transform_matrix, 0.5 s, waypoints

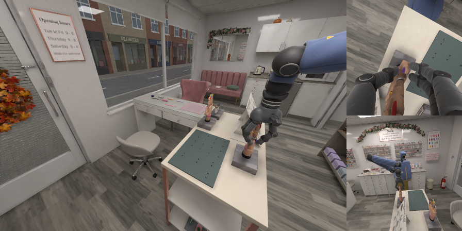R 686 -196 1046, 0 0 -100, -13 99 0, 23, tips 0 -24 177, 15 22 178, -15 22 178. Camera 142 26 1413, 83 30 -47, 34 -94 0
matrix: -0.992 -0.130 0.002 0.686 -0.130 0.992 0.002 -0.196 -0.003 0.002 -1.000 1.046; gripper: 0.023; thumb: 0.000 -0.024 0.177; index: 0.015 0.022 0.178; middle: -0.015 0.022 0.178

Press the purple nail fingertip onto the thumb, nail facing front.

matrix: -0.991 -0.130 0.003 0.686 -0.130 0.991 0.002 -0.196 -0.003 0.002 -1.000 1.060; gripper: 0.024; middle: -0.015 0.023 0.178
